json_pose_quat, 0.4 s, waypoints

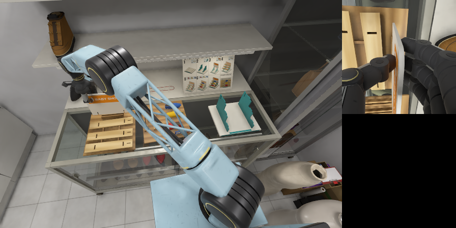R 786 553 1118, 7 5 -100, 99 -8 7, 0, tips 0 -15 175, 30 9 177, 0 9 178, -30 9 178. Base. Head -12 53. Camera 13 191 1870, 58 -12 -80, -20 -98 0
{"arm": {"position": [0.786, 0.553, 1.118], "rotation": [0.005, 0.732, 0.680, 0.042], "gripper": 0.000, "thumb": [0.000, -0.015, 0.175], "index": [0.030, 0.009, 0.177], "middle": [0.000, 0.009, 0.178], "ring": [-0.030, 0.009, 0.178]}, "base": [0.000, 0.000, 0.000], "head": [-0.205, 0.930]}

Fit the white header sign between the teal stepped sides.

{"arm": {"position": [0.767, 0.395, 1.150], "rotation": [0.010, 0.730, 0.682, 0.039], "thumb": [0.000, 0.009, 0.163], "index": [0.030, -0.002, 0.172], "middle": [0.000, -0.004, 0.172], "ring": [-0.030, -0.006, 0.172]}}
